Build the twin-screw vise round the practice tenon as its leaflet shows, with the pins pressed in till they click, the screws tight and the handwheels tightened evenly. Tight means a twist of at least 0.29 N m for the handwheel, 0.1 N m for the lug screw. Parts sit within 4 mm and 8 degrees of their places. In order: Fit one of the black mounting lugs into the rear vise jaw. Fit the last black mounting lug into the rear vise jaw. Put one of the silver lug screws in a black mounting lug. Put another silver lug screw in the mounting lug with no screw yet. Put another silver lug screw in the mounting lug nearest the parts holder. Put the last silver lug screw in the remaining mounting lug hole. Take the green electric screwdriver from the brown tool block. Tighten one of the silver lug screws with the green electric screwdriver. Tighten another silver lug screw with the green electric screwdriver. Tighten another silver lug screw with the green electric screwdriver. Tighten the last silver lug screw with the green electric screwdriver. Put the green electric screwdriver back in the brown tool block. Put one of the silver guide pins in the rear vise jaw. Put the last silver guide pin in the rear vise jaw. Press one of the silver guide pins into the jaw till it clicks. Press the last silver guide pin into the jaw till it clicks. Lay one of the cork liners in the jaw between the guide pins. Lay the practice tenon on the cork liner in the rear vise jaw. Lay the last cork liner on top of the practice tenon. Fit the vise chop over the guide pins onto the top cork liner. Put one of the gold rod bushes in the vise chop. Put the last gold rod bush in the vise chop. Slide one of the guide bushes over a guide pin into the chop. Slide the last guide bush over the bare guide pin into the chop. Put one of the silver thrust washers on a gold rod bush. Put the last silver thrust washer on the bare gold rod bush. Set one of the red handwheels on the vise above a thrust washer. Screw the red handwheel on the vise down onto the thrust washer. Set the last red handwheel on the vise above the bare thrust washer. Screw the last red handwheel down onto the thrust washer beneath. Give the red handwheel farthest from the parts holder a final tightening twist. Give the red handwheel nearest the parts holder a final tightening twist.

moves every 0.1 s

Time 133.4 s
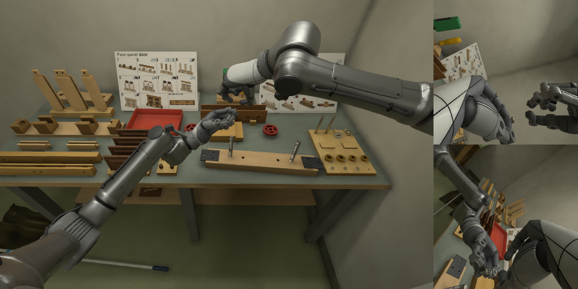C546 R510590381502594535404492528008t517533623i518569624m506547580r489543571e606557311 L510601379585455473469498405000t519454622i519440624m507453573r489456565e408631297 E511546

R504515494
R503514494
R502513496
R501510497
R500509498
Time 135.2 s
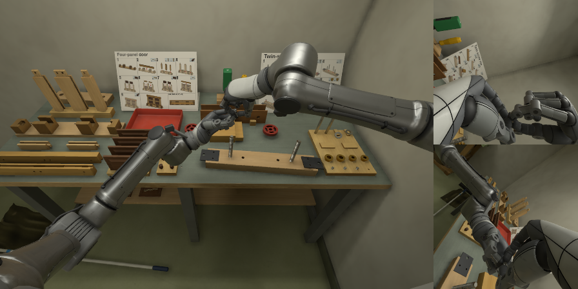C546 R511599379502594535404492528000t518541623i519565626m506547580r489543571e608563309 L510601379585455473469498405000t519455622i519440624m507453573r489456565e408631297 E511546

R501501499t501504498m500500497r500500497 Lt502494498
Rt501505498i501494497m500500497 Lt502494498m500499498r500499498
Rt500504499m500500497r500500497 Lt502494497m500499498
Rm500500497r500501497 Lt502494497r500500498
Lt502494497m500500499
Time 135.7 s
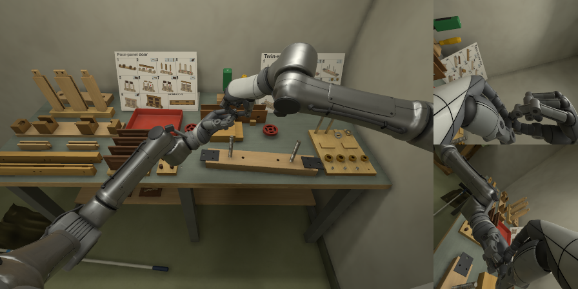C546 R511599379502594535404492528000t518542622i518565625m507547576r489544567e608563309 L510601379585455473469498405000t519454623i519441624m507452571r489455563e408631297 E511546

R500499499t500503499m500501498
hold
L500498499
hold
hold
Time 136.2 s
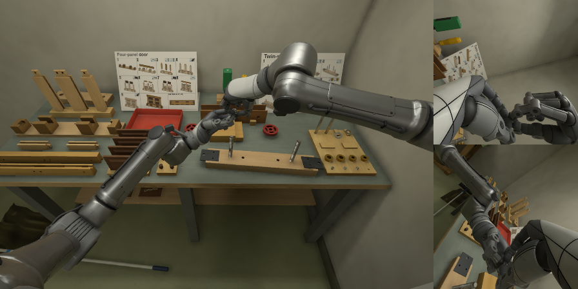C546 R511599379502594535404492528000t518542622i518565625m507547574r489544566e608563310 L510601379585455473469498405000t519454623i519441624m507452570r489455562e408631297 E511546

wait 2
R500499499
Rt500503499
Rt500501500i501497499
Rt500500499i500501500 Lt502495498i500503498r500500501
Rt500499500 Lt502496498m499500501r500500502
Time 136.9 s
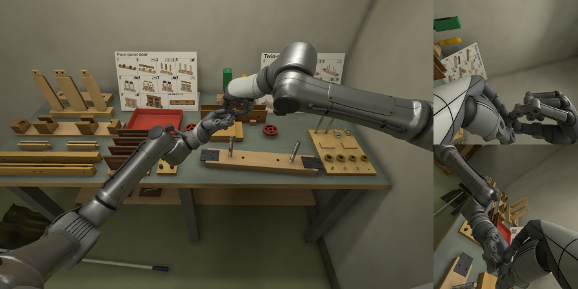C546 R511599379502594534404492528000t518541622i519565625m507547574r489544566e607563310 L510601379585455473469498405000t519454623i519441624m507452570r489455562e408631297 E511546

Ri500501500 Lt502496498m499501502
Rt500499500i500501500 Lt502496498r500500502
Rt500498500i500502500 Lt502496498m500500502
Rt499494500i499505499m500500501r500500501
Rt499492500i499506499m500500502r500499503
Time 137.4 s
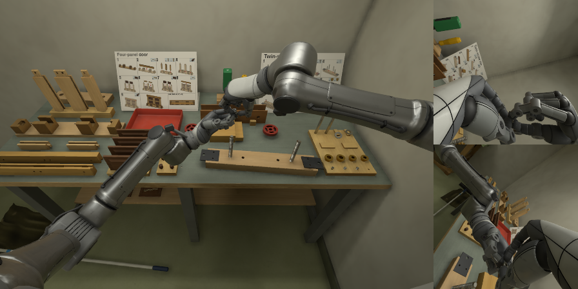C546 R511599379502594534404492528001t518539622i518567625m507547574r489544566e607563310 L510601379585455473469498405000t519454622i519440624m507453572r489455565e408631297 E511546

Rt499494500i499503499m500500504r500499504
R500499498i500499500m500499504
Rm500500502r500500502
Rm500500502
Rr500500501
Ri500499499m500500502
hold
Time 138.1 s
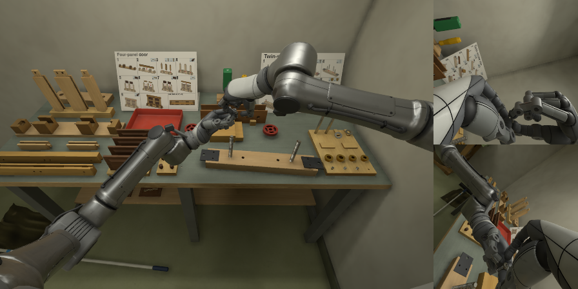C546 R511599379502594534404492528009t517533622i518570624m507547580r490543571e608563310 L510601379585455473469498405000t519454622i519440624m507452573r489455565e408631297 E511546

R501495499
R501490498
R501487498500499500500
R500487497500497500500
R500491498500492500500
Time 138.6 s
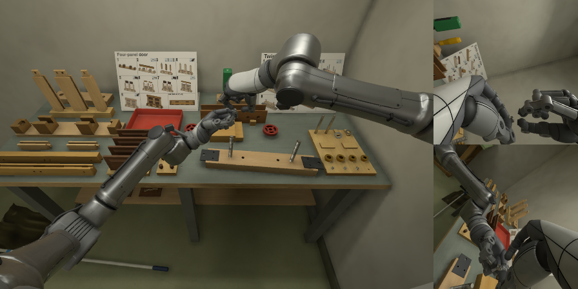C546 R511595379501594535403492525009t517533622i518569623m507547580r490543571e608560310 L510601379585455473469498405000t519454622i519440624m507452573r489455565e408631297 E511546

R500495498500487500500
R501498499500484500500
R501498499500482500500
R501498499500481500500
R501498498500481500500
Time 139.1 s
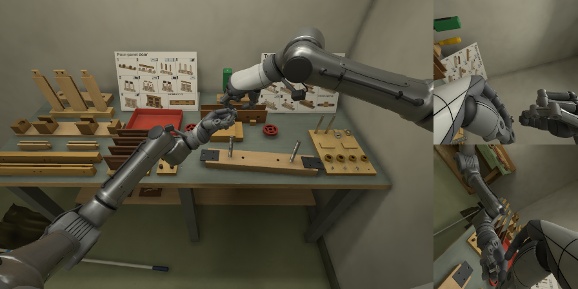C546 R511594379492594534400492498009t517533622i518569623m507547580r490543571e608557310 L510601379585455473469498405000t519454622i519440624m507452573r489455565e408631297 E511546

R501499498500481500500
R501498499500481500500
R500498499499481500500 L500499499
R500498499499481499500
R500499499500481499500
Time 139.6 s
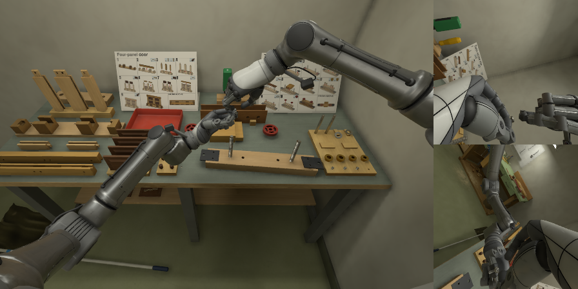C546 R511594379480594528408492462009t517533622i518569623m507547580r490543571e602558313 L510601379585455473469498405000t519454622i519440624m507452573r489455565e408631297 E511546

R500499499500481500500
R501498499500481500500e479498511
R501498499500480499500
R500498499500481499500
R500499499500481500500
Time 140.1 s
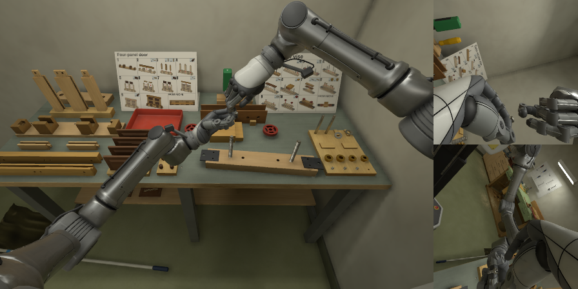C546 R510593378472594521424492435009t517533622i518569623m507547580r490543571e593558318 L510601379585455473469498405000t519454622i519440624m507452573r489455565e408631297 E511546

R500499499500481500500
R500499499500481499500
R500499499500481499500
R500498499500482499500
R500499499500484499500
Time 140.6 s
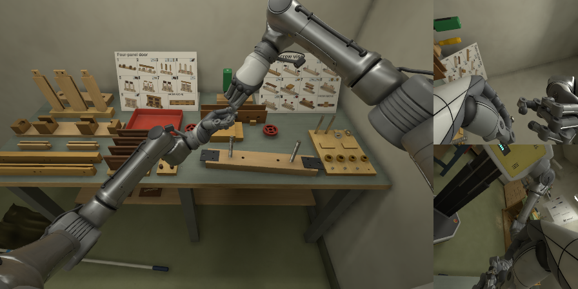C546 R510593378465593510452492412009t517533622i518569623m507547580r490543571e580556323 L510601379585455473469498405000t519454622i519440624m507452573r489455565e409631297 E511546

R500499499500486498500
R500499499500488498500
R501499499500490499500
R501499498500493499500
hold
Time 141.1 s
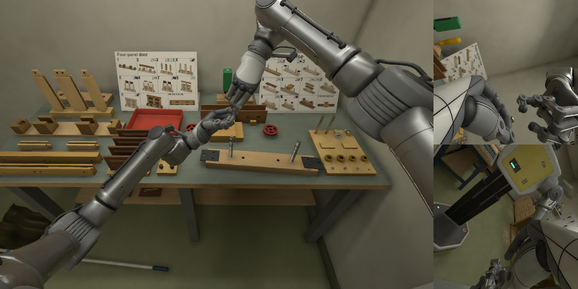C546 R510593378465594503469492405009t517533622i518569623m507547580r490543571e570553325 L510601379585455473469498405000t519454622i519440624m507452573r489455565e409631297 E511546

hold
hold
hold
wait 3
R502505499t500502500i500498500
R502510501e492501501
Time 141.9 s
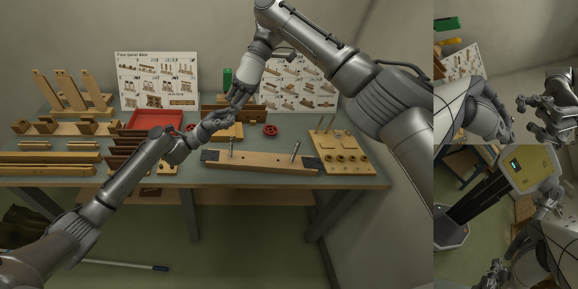C546 R510594378466594503469492405008t517533622i518569624m507547580r490543571e569553325 L510601379585455473469498405000t519454622i519440624m507452573r489455565e409631297 E511546

R502512501t500503499i500497499m500500497r500500498e491500502
R501509500t500501500i500499500m500501500r500500501e493501501
R501508499m500500501r500500501
R501507498
R501504498t500499500m500500501
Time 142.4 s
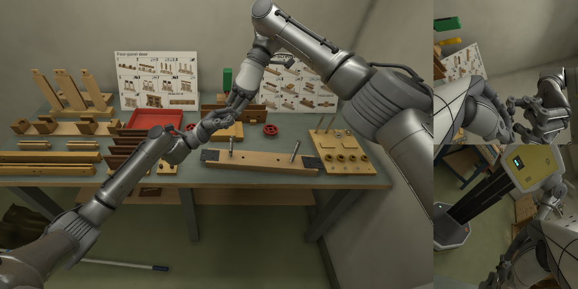C546 R510599379466594503469492405006t517535622i518568624m507547580r489543571e568554325 L510601379585455473469498405000t519454622i519440624m507452573r489455565e408630297 E511546

hold
Lm500500501r500501501
Lt502495498
Rt500500501i500498500 Lt502495498i501504499r500501500
Rt501504501i501495500 Lt502494498i501505499m500500499r500499499
Li501505498m500500498r500499498
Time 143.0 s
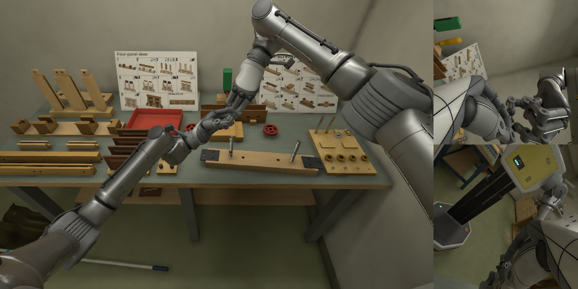C546 R510599379466594503469492405004t517536622i518566624m507547580r489543571e568555325 L510601379585455473469498405000t519454623i519441624m507453573r489455565e408631297 E511546

Rt501504500i501495500 Li501505498m500500497r500499498
Rt501505500i501494499 Lt502494497r500499498
Rt501505500i500499500 Lt502494497m500499498
Lt502494497
Rt500501500i500498499 Lt502494497
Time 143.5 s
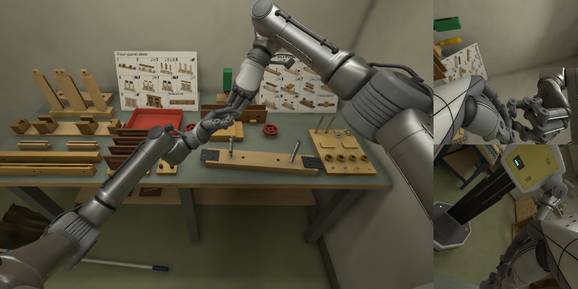C546 R510599379466594503469492405000t518541622i519564624m507547580r489543571e568554325 L510601379585455473469498405000t519454623i519441624m507452570r489454562e408631297 E511546

Rt500501499i501495498m500500498r500500498 Lt502494497
R500501497m500500496r500500497
Ri500496499r500500497
Rt500502500m500500497r500500497
Rm500500497r500501497
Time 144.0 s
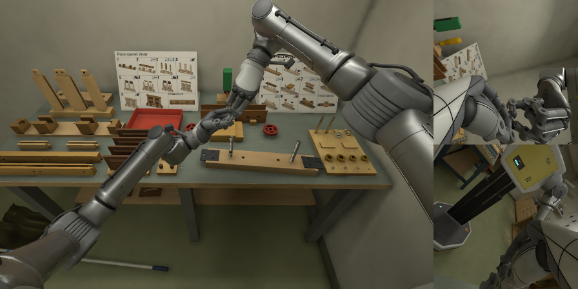C546 R510599379466594503469492405000t518540622i519562624m507547576r490544568e568555325 L510601379585455473469498405000t519454622i519441624m507452570r489454562e408631297 E511546

L501499498
Rt500502500
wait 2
Lt502495498i500504498
Rt500502500 Lt501498499i500502499
Rt500502500 Lt500501500i501500500
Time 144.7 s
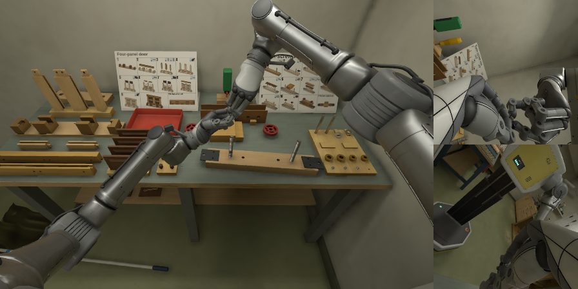C546 R510599379466594503469492405000t518540622i519562624m507547574r489544566e568555325 L510601379585455473469498405000t519454622i519440624m507452570r489454562e408631297 E511546

Li500499500
Rt500502499 Lt500501500
Rt500502499 L501498499t500501500i500498500
Rt500502499 Lt500503500i500496500
Rt500502500 Lt498509500i499492500m500500502r500501502
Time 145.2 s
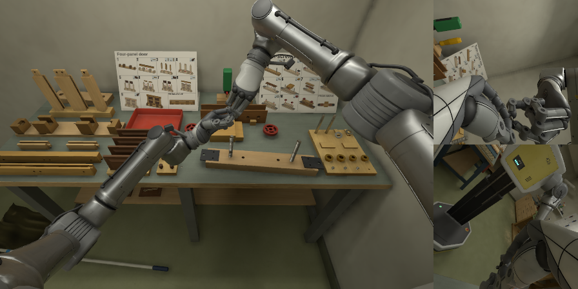C546 R510599379466594503469492405000t518540622i519562624m507547574r489544566e568555325 L510601379585455473469498405000t519456622i520439623m507452570r489454562e408631297 E511546

Rt500502500 Lt498513500i498489500m500501506r500502505
Rt499502500 Lt498513500i498490500m500500506r500502506
Rt499502499 Lt499505500m500500506r500501505
Rt500503499 Lt500499500i499496501m500501505r500501504
Rt500503499i501497499 Li499499501
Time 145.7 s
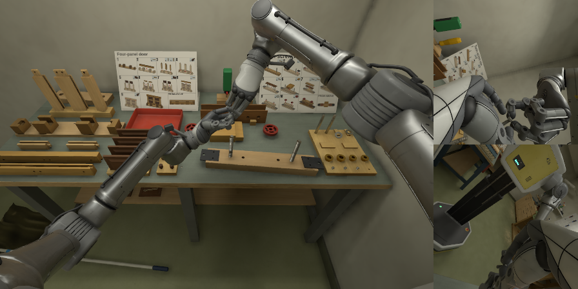C546 R510599379466594503469492405000t518540622i519561624m507547574r489544566e568555325 L510601379585455473469498405012t517468622i518427623m507452578r489456569e408631297 E511546

Rt500503499 Li500501501
Rt499503499 Li500502500m500500501r500500501
Li500503500
L499501499i500504499
L496503500
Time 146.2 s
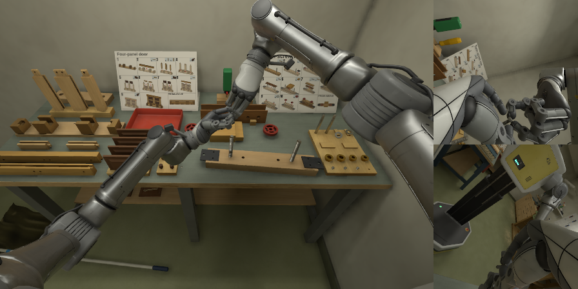C546 R510599379466594503469492405000t518540622i520561624m507547574r489544566e568555325 L510601379585455473469498405009t517466622i518429624m507453580r489457571e408631297 E511546

L492506501i500503499
L491507502i500503500
L488510503
L484512504
L480515505i500501500
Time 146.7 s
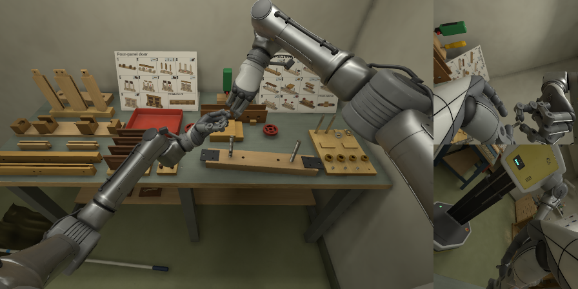C546 R510599379466594503469492405000t518540622i520561624m507547574r489544566e568555325 L504606381585455473469498405007t517466622i518433624m507453580r489457571e409632294 E511546

L478516506
L478516506
L480514506
L483512505
L487509503
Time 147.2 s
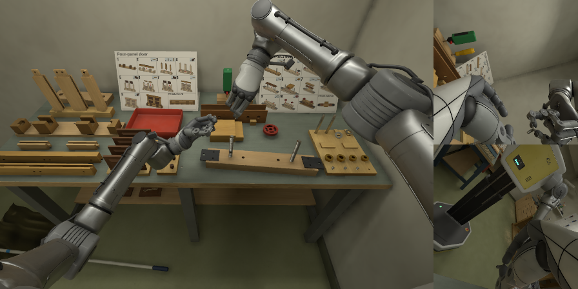C546 R510599379466594503469492405000t518540622i520561624m507547574r489544566e568555325 L493614384585455473469498405007t517466622i518433624m507453580r489457571e409633292 E511546

L493506501
L497502500
hold
hold
L501490499t500501500i500499500e496496505
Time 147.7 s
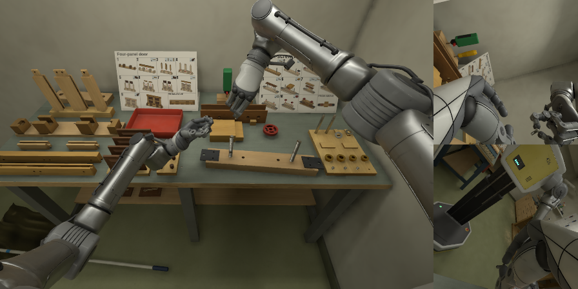C546 R510599379466594503469492405000t518540622i520561624m507547574r489544566e568555325 L491616385585455473469498405007t517466622i518433624m507453580r489457571e409633292 E511546

L501481499t499504500i499496500e492493506
L501469498t499508500i499492500e488490508
L500463498t499510500i499490499e485488509
L498463497503500503500t498511500i499489499
L496470497506500507500t498511503i499489503
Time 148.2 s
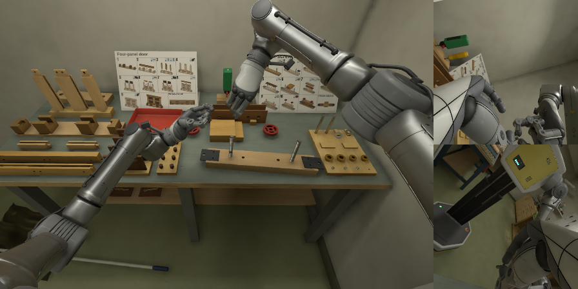C546 R510599379466594503469492405000t518540622i520561624m507547574r489544566e568555325 L490602385586457472469499405022t515476622i517422623m507453580r489457571e401628295 E511546

L493481496508500512500t497511506i499489506
L491491496508501515500t497514509i500491509
L489495495508501517500t497511509i500491509
L490496494508501518500t498510506i500490506
L490496494508501518500
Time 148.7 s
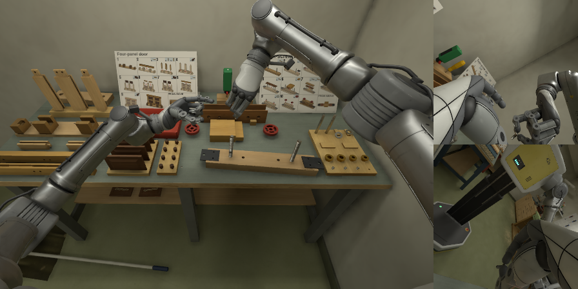C546 R510599379466594503469492405000t518540622i520561624m507547574r489544566e569555325 L486598383593484467467504406049t511494633i516405635m507453580r489457571e386615299 E511546

L490495494508502518500e473463512
L491495494508502518500e475461512
L491496494509502519500
L491496494509501519500
L491496494508501518500
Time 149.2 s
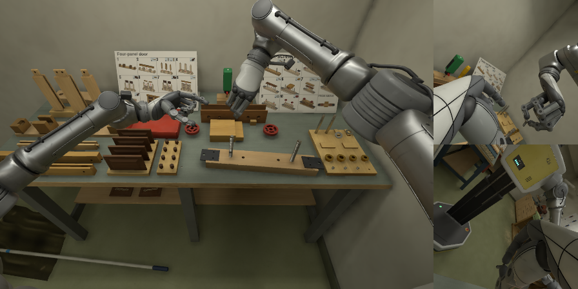C546 R510599379466594503469492405000t518540622i520561624m507547574r489544566e569555325 L481598381592516465464506407054t511497634i516401636m507453580r489457571e372595303 E511546

L492496494508501518500
L492496494508502518500
L492495494508502518500
L493496493508501518500
L493496493508501518500
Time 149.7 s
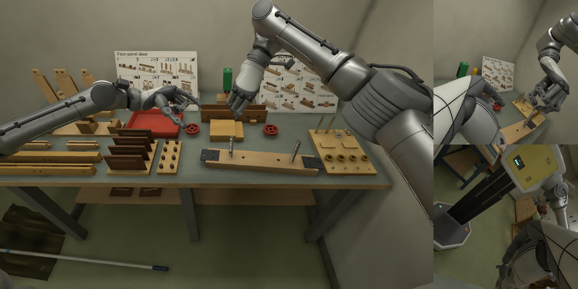C546 R510599379466594503469492405000t518540622i520561624m507547574r489544566e569555325 L476598378580551468459507409054t511497634i516401636m507453580r489457571e365577305 E511546

L493497493508501518500e495470504
L493497493508502518500
L493497493508502518500
L493497493508501518500
L493498493508501518500
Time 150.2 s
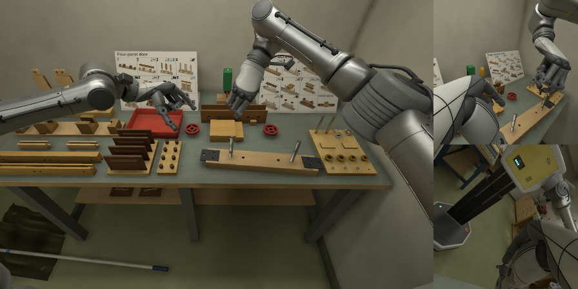C546 R510599379466594503469492405000t518540622i520561624m507547574r489544566e569555325 L471598375559577475455506411054t511497634i516401636m507453580r489457571e362564306 E511546

L493497493508502518500
L494498492508502518500
Rt500503499i500498499 L494497492508501518500
L494499492508501518500
L494498493508502518500
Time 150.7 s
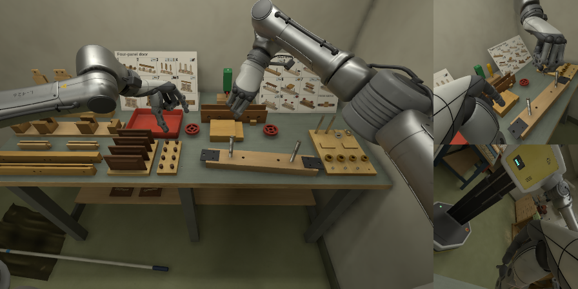C546 R510599379466594503469492405000t518540622i519561624m507547574r489544566e569555325 L466599373531594487452503412054t511497634i516401636m507453580r489457571e363558308 E511546

L495499493508502517500
L495499494507501516500
L495499494506501514500
L496499495505501512500
L498499495504501510500
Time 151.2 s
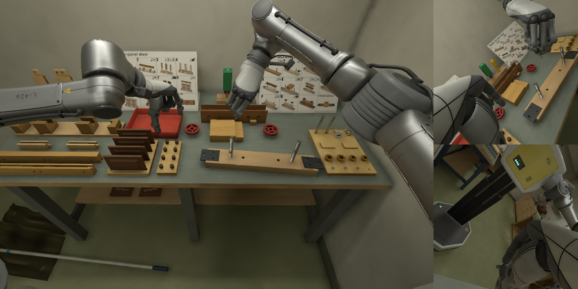C546 R510599379466594503469492405000t518540622i519561624m507547574r489544566e569555325 L461599371506600498450501414054t511497634i516401636m507453580r489457571e365556311 E511546

L499499496
L500499498501500502500
hold
hold
R500501499501504500500
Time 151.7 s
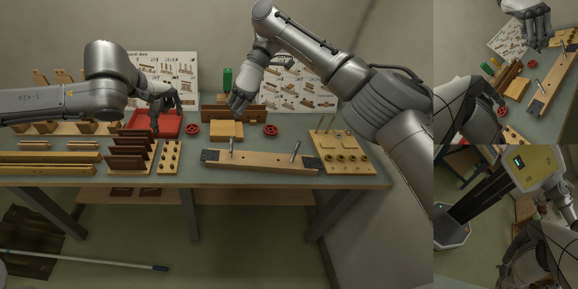C546 R510599379466594503469492405000t518540622i519561624m507547574r489544566e569555325 L461599371501600500449500414054t511497634i516401636m507453580r489457571e366556312 E511546

R499504500501508501500
R497507502501512501500
R496509503502515501500
R495511504502518501500
R495511504502519502500
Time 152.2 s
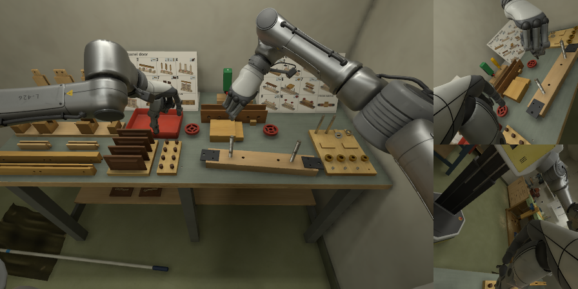C546 R508604382467594513449494414000t518540622i519561624m507547574r489544566e576560323 L461599371501600500449500414054t511497634i516401636m507453580r489457571e366556312 E511546

R494511505502520502500
R494511505503520502500e518511494
R494512505503520502500
R494512505503520502500
R493512505503520501500
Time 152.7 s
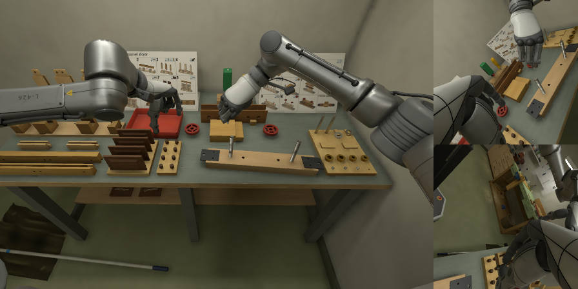C546 R505610386472592526423495437000t518540622i519561624m507547574r489544566e586566320 L461599371501600500449500414054t511497634i516401636m507453580r489457571e366556312 E511546

R493512505503520500500
R493512505503520500500
R493511505503520501500
R493512506503520500500e505505497
R494512506503520500500e504503498
